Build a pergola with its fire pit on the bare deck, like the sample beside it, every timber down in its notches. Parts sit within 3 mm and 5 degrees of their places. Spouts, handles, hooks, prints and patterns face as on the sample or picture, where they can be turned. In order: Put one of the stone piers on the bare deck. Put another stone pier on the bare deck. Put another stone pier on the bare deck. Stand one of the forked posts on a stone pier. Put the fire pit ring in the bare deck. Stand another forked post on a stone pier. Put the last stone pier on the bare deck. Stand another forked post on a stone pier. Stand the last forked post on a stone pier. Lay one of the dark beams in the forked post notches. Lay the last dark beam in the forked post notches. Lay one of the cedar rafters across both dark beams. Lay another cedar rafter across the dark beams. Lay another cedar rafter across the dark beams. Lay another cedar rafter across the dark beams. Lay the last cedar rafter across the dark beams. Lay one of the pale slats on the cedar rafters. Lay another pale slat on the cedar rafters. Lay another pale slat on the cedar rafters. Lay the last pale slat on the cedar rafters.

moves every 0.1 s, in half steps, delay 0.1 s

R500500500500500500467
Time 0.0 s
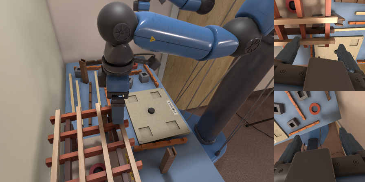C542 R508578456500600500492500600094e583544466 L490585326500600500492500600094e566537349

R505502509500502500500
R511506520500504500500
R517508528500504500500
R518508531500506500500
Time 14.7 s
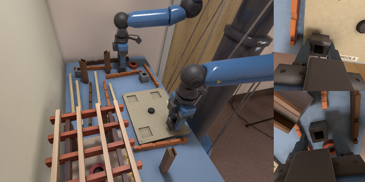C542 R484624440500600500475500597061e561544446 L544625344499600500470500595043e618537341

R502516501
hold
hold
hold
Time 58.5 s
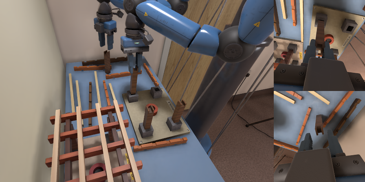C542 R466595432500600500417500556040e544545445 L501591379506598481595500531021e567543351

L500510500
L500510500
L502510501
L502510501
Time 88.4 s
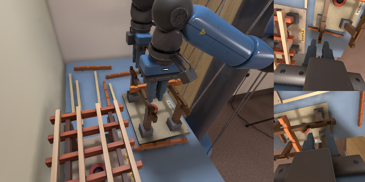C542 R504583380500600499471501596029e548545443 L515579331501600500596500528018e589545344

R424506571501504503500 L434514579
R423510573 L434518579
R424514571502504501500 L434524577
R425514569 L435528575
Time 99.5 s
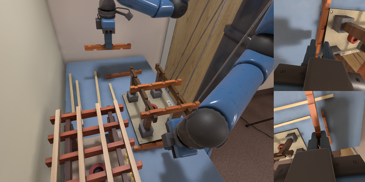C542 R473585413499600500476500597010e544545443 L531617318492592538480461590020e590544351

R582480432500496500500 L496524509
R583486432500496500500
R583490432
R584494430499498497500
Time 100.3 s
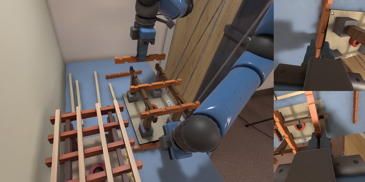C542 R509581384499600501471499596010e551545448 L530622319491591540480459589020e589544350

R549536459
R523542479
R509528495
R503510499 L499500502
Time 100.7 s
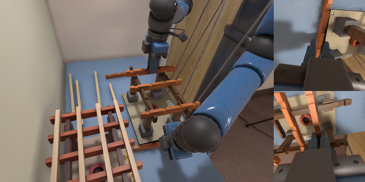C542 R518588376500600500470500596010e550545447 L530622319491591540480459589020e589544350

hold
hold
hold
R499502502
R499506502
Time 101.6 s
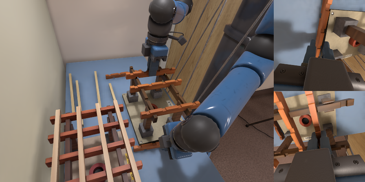C542 R518591376500600500470500596010e551545448 L530622320491591540480459589020e589544350

R500508500
R500508500
R500510500
R500510500
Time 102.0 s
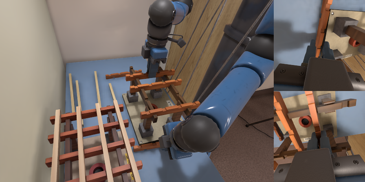C542 R518593376500600500470500596010e551545448 L530622320491591540480459589020e589544350

hold
R500500500
hold
hold
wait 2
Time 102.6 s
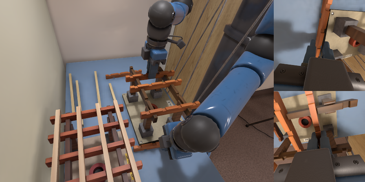C542 R518594376500600500470500596010e551545448 L530622320491591540480459589020e589544350

hold
L500514506
L497530514
L495536517
R500500500500498500513 L496536516500500500480
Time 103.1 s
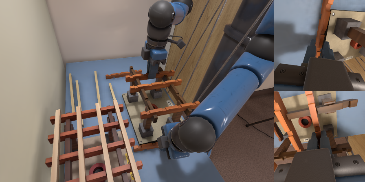C542 R518594376500600500470500596010e551545448 L529626322491591540480459589020e589544350

L498526510
R500500500500500500500 L500514506
hold
hold
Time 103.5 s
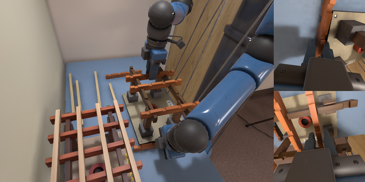C542 R518594376500600500470500595023e551545448 L529631324491591540480459589020e589544349

hold
hold
hold
hold
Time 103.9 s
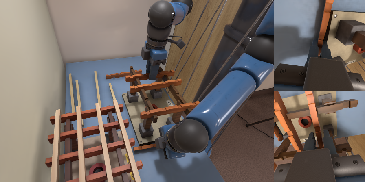C542 R518594376500600500470500595023e551545448 L529631324491591540480459589010e589544349

hold
R500478500 L501480492
R498458506500500500506 L505456483498500499500
R484450528 L507430477493498497500
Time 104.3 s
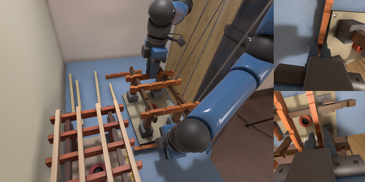C542 R518592376500600500470500595023e551545448 L529629323491591540480459589010e589544349

R470452553 L508410475488498497500
R459472574500498500500 L508396480486498497500
R451494588 L508394486484496496500
R448508591 L503394497481496494500
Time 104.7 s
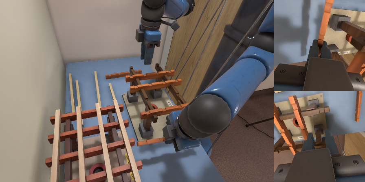C542 R511583389500600500469501595029e554544452 L531608317492595530477469592010e593543353

R447516589502498501500 L502396512481496494500
R450526587 L497406535479496494500
R453538585502498501500 L493422560480496492500
R456552577 L489444580483496493500
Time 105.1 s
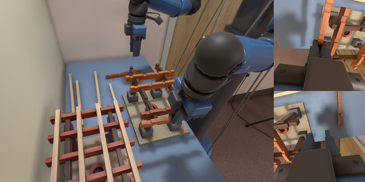C542 R500587408501600500468501595029e562543455 L531586322496599514473485595010e600542354

R460562568502498501500 L486468594484498496500
R466576557501496503500 L484494597486498497500
R472586547 L485516591489498496500
R479594535 L489536560493498497500
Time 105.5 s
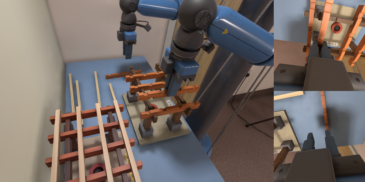C542 R492602422500600500466501594029e566543452 L528581342499600502471498596010e606541345

R485594522 L494544526
R493578512 L499532508
R498556506500498500500 L501512503500500500500
R499530502
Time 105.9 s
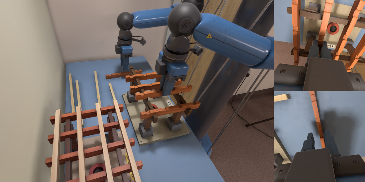C542 R489620427500600500466500594029e564544450 L527588347500600499470501595010e606542340

hold
hold
R502500501
L500502500
L500506500
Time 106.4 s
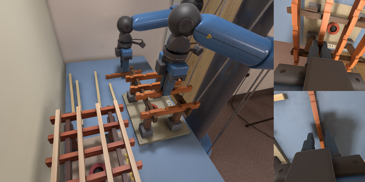C542 R489622427500600500465500594029e563544449 L527588347500600499470501595010e606542340

L500508500
L500510500
L500510500
L500510500
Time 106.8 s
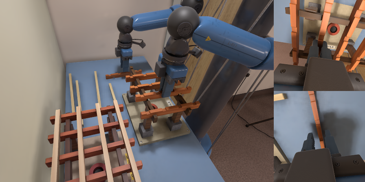C542 R489622427500600500465500594029e563544449 L527590347500600499470501595010e606542340

L500510500
L500510500
L500510500
L500510500
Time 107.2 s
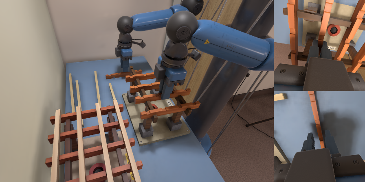C542 R489622427500600500465500594029e563544449 L527593347500600499470501595010e606541340

hold
L500502500
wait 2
R500516500
R500532500
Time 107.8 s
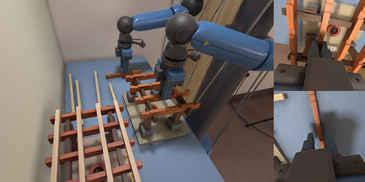C542 R489622427500600500465500594029e563544449 L527593347501600499470501595010e606542340

R500536500
R500534500500502500471 L500502500500500500513
R500526500
R498514499
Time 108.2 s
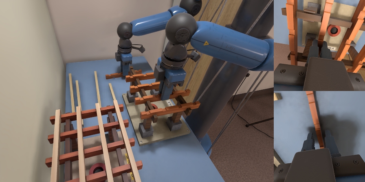C542 R489630427501600500466500594029e561544449 L527593347501600499470501595010e606542340

R500506500
hold
hold
hold
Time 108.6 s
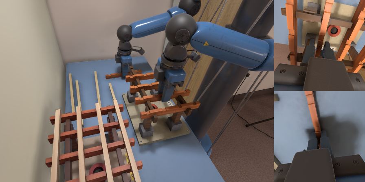C542 R489632427500600500466500594010e560544449 L527594347501600499470501595023e606542340

hold
R501480498 L500476500
R501454498 L493454497
R501428496 L463450485
R505410493 L431456474
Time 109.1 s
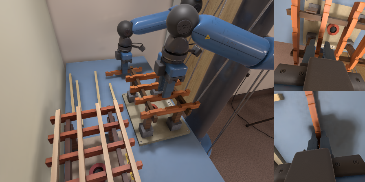C542 R489627427500600500466500594010e562544449 L526589347500600499470501595023e605542340

R510400485500502500500 L409472470
R513398477 L398490470498496499500
R522404468501502498500 L403498483499484497500
R528410457501502498500 L414498500498470495500
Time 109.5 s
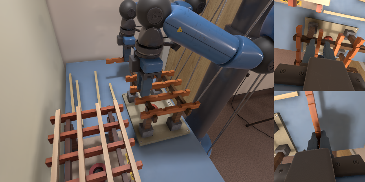C542 R491606424500600500467500594010e566543452 L508583341501600499469501595023e585545343

R538420444500502500500 L428498514496464494500
R547434433500504500500 L436498524496464494500
R555452423 L447500530498464495500
R557468417499502497500 L453500531498464495500
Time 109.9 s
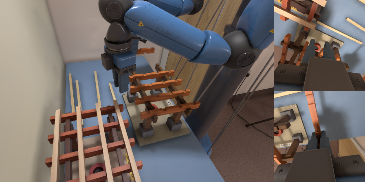C542 R501587410499600501469499595010e565543456 L489582344507600498444506582023e565543343

R556484415 L459500531500464494500
R555498418 L464500531500464494500
R538518444 L466502530500464494500
R518532473498502499500 L470506531500464494500
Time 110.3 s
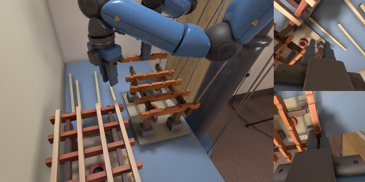C542 R512585393500600501469499595010e558544456 L481583351512599499424510564023e553540345

R506524490 L479516530500464494500
L487526527500464494500
L494536521502464494500
L498540516502464494500
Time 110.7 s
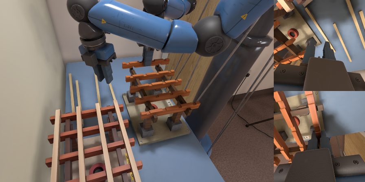C542 R513589391500600500470500596010e557544456 L477586357517598503411514543023e546537346

L504542512504464495500
L506544511504462495500
L509546510504462495500
L511548509504464495500
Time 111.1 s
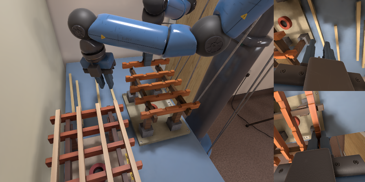C542 R513589390500600500470500596010e557544456 L477597360520597512403518513023e545537346

L513554510504466495500
L513558510504464495500
L514564508506464496500
L515566506505466498500
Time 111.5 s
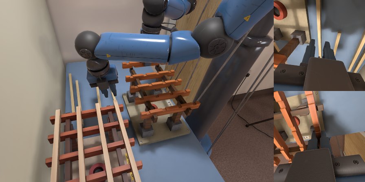C542 R513589391500600500470500596010e557544456 L480610363520596520403522487023e547538345

L515558506503472497500
L510544506503480499500
L505522504502490501500
L502506501
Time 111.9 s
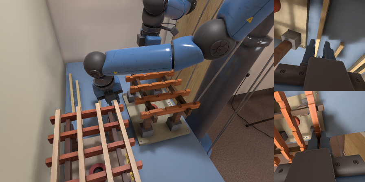C542 R513589390500600500470500596010e557544456 L483621364517595526408525470023e548538344

hold
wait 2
R500504500
R499508502
R499508502
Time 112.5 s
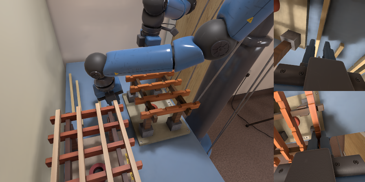C542 R513589390500600500470500596010e557544456 L483621364517595526408525470023e548538344

R500508500
R502510501
R502510501
R500510500
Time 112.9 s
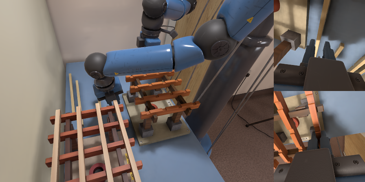C542 R513591391500600500470500596010e557544457 L483621364517595526408525470023e548538344

R500510500
R500510500
R500508500
R500504500
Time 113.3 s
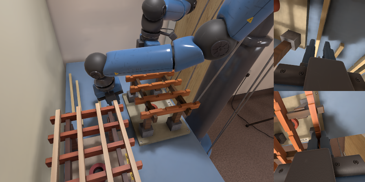C542 R513594391500600500470500596010e557544457 L483621364517595526408525470023e548538344

hold
hold
L504516500
L508532501
L510538502
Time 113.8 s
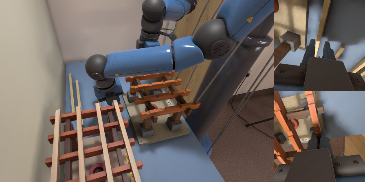C542 R513594391500600500470500595010e557544457 L484624364517595526408525470023e548538344

R500502500500500500513 L509536504500500500477
L507526503
L504514501
hold
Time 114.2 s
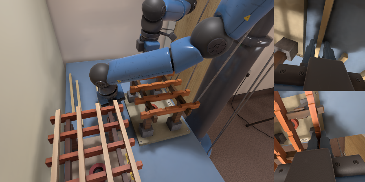C542 R513594391500600500470500595010e557544457 L485631364517595526408525470023e546537345

hold
hold
hold
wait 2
R500478500 L496478500
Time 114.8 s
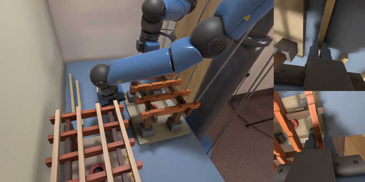C542 R513594391500600500470500595023e557544457 L485631364517595526408525470010e546537345

R498456506500496500495 L489454500
R484450528502490501500 L481430505499500502500
R468456552504482501500 L477414510499500504500
R456472573504478501500 L476402512498500506500
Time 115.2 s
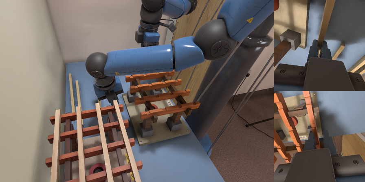C542 R511586395500600501465499594023e558544457 L482619365515595526408523469010e548538345

R448488587506474502500 L476398512498500506500
R442496591506472502500 L485398509498500506500
R440500590505470504500 L501398509498500506500
R436502584507468505500 L528408505498502506500
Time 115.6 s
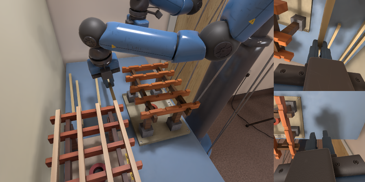C542 R499583413499600503447497585018e563543456 L478597367510596524407518469010e551539345

R432500578507466505500 L556422501497502507500
R426498565507464505500 L581444496497500507500
R424500549507464505500 L596464491497500507500
R422500522504464506500 L601484489497502507500
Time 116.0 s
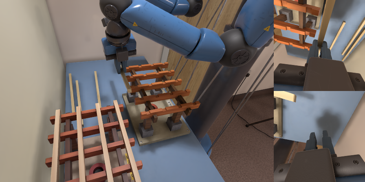C542 R484583429495600505427493568018e562544450 L492582367504597522406511469010e564543345

R421500492504464506500 L603494490497502507500
R431500463504464506500 L606500489497500507500
R445500443504466506500 L606502489499500508500
R458500429504466506500 L604502488500500506500
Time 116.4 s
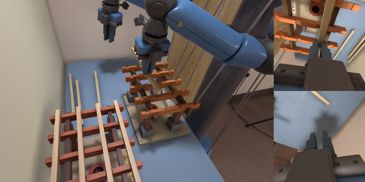C542 R469583426490599506412488546018e550545446 L515580364498598520405504469010e588545342

R464500423501464507500 L604500488498502506500
R467506422500464506500 L603504490498502506500
R467514422500466506500 L594510491499500504500
R465526421500466506500 L566522492
